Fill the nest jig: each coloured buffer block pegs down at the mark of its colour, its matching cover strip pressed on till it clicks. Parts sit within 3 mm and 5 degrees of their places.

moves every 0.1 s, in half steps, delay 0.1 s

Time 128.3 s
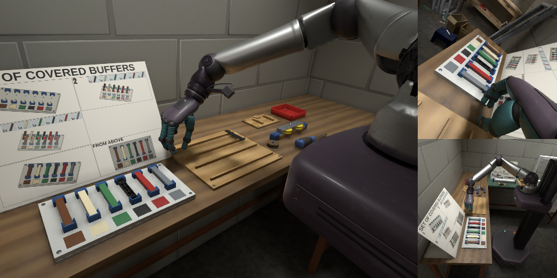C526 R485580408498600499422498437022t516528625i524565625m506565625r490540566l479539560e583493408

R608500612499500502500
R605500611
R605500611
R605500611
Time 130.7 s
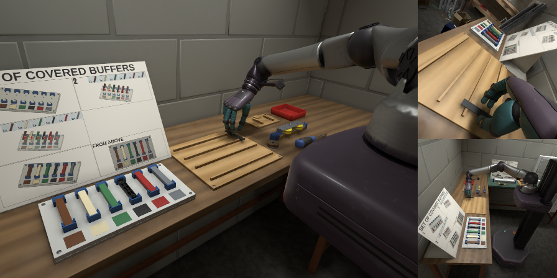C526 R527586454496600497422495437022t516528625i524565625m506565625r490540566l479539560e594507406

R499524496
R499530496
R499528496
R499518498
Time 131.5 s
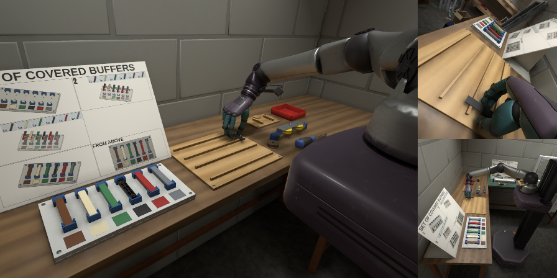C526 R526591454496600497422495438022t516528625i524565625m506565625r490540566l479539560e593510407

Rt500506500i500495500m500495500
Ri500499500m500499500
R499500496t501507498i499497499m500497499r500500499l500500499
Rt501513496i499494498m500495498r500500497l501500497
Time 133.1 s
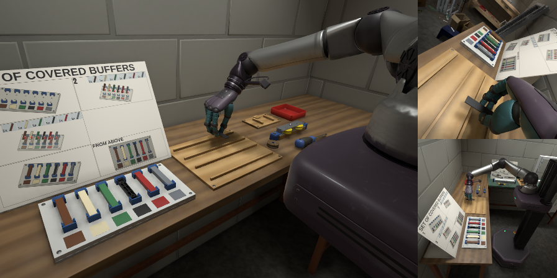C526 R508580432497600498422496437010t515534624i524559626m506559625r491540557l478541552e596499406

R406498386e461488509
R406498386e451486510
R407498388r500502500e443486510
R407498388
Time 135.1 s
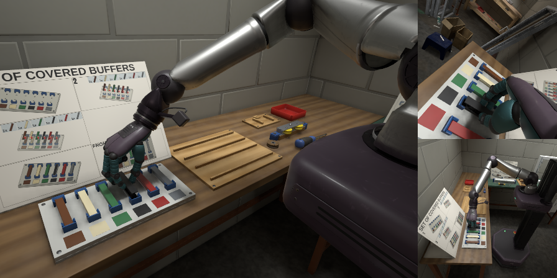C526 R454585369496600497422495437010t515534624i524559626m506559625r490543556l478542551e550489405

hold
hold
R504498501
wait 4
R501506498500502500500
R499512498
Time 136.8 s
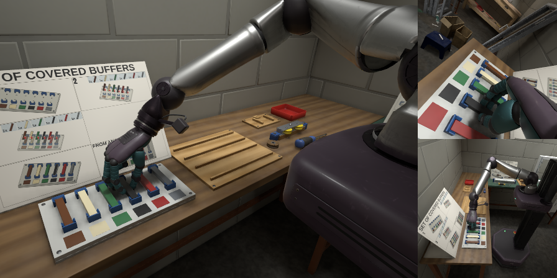C526 R454589369497600497421496439014t515532624i524561626m507561625r490543556l478542551e549491406

hold
Ri500502500r500499502l500499502
Ri499501500r500497504l500499503
R502496499r500498506l501498506
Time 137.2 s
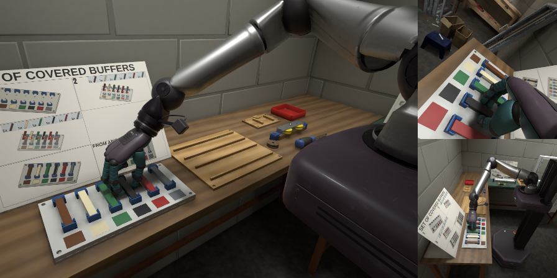C526 R454589369497600497421496439020t515529624i524564625m507564625r490541558l478541552e549491406

R502490499r500499504l500499504e507502502
R502482499t500505500i500495500m500495500r500500506l501499506
R504476499503498497500
R503474497507498494500t500505500i500494500m500495500
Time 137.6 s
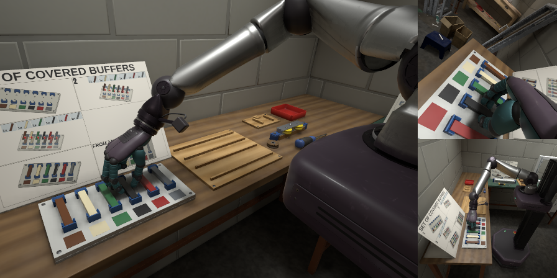C526 R454588369497600497421496439016t515531625i524562626m507562625r490540564l478539558e549491406

R501478498t500502499i500498499m500499499
R501486498503498495500t501507498i499496499m499496499r500500499l500500499
R502494499501498498500t500502500i500499500m500499500r500500499
Rt500506498i499497499m500497499r500500498l500500498
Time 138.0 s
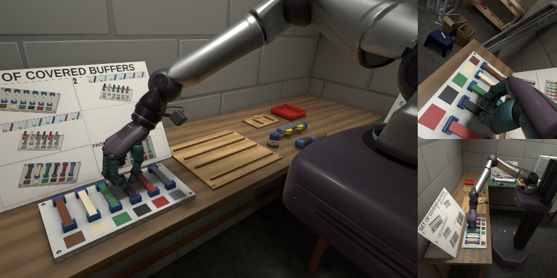C526 R454585369500600500422500438005t516537623i523557625m506557625r490540566l479539559e548487404

Rt499501501i500497500m500496500r500500501l500500501
Rt500502501r500500501l500500501
Ri501498501m500497501
Rt500503501i500497501m500497501
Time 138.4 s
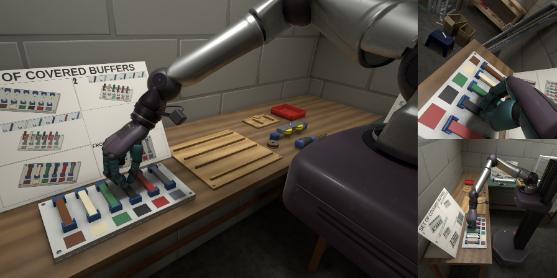C526 R454585369500600500422500437000t515539624i523554625m506553625r490540566l478539560e547486404

Rt500501500i500498500m500500501
Rt500507498i499497499m500497499r500500499l501500499
R501504498t501512496i499494498m499494497r500500497l501500497
R501512498t501515494i498493497m499492496
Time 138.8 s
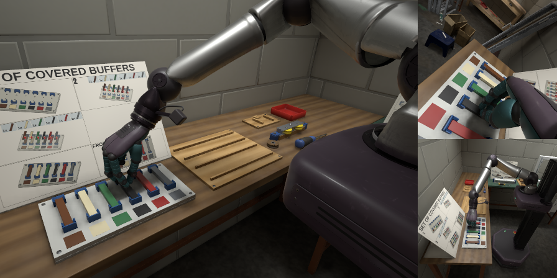C526 R454585369500600500422500437000t515542624i523552625m506552625r490540565l479539559e547486404

R502520499t500506498i499497499m500497498r500500497l501500497
R502526499t500503499i500499499m500498499r500500497l500500498
R504528501r500500497l500500498
R504536501t501508497i499497498m500496498r500501498l500501498
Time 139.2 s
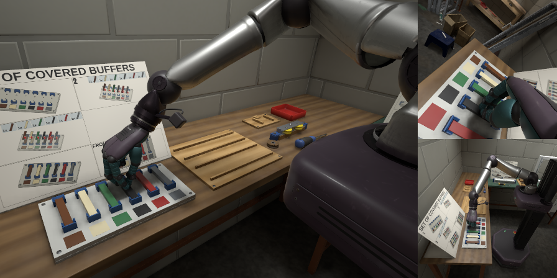C526 R454586369499600500422500437000t515544624i523551625m506551625r490540561l479539556e547488404

R504536501t501513495i498494498m500493497r500501498
R504536501r500501498l500501498
Rr500501497l500501498
hold
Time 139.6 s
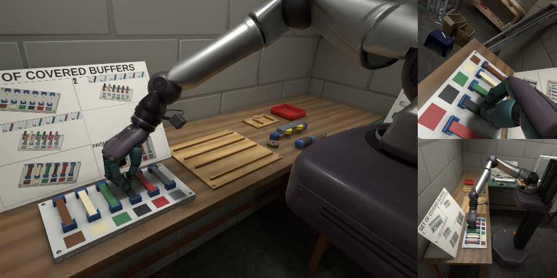C526 R454587369499600500422499437000t515544624i523551625m507550625r490541559l479541553e546488404

hold
R504514501r499501499l500501499
R504492501m499495497
R506468500t501503498i500502500m500503499r500500501l500500501
R513442500t500485501i502515501m501517501r500499504l501498503
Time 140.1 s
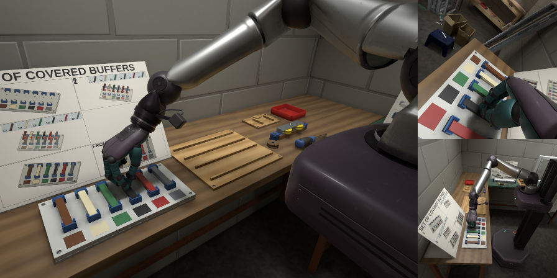C526 R454587369500600500422500437000t515544624i523551625m507550625r490542557l478542552e546488404

R529416500t500473501i501520501m500522501r500498508l501498506
R552406501t499473501i500521500m500523501l500499503
R579410506i499514499l500500502
R600420506r500500502l500500502
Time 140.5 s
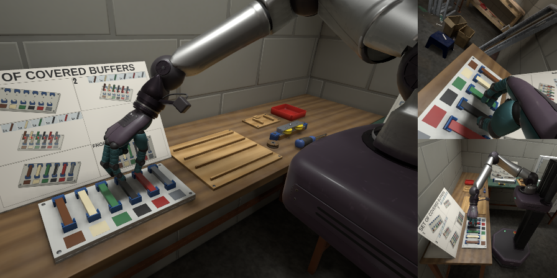C526 R457576370500600500422500437034t515522625i524570626m507571626r490540564l479540557e552480404

R607432509i500503500
R602442506r500500501
R585454504l500500501e594474487
R568464503l500499501
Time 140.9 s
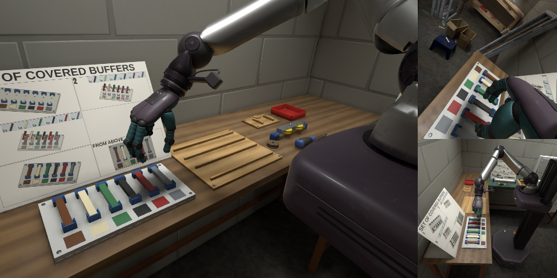C526 R473565371499600500422500437047t515516624i524578625m507578625r490540566l478540558e569470402

R544478502
hold
R510496499
hold
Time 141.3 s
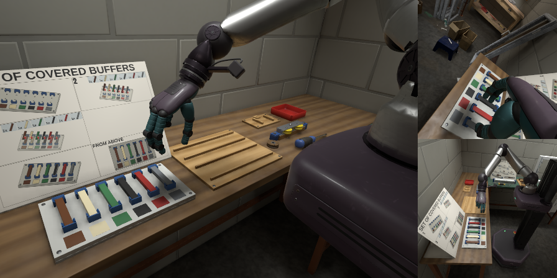C526 R481560372500600500422500437048t515515624i524578625m507578625r490540566l478539559e578468400

hold
hold
hold
hold
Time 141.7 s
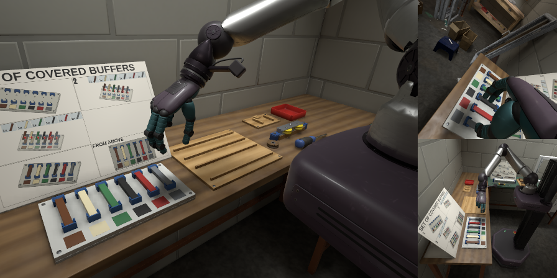C526 R481560372500600500422500437048t515515624i524578625m507578625r490540566l478539559e579468400

hold
hold
hold
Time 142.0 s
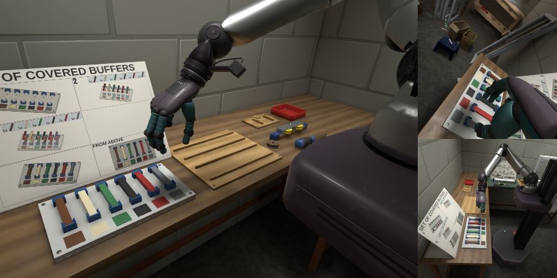C526 R481560372500600500422500437048t515515624i524578625m507578625r490540566l478539559e579468400

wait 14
R502498499
done
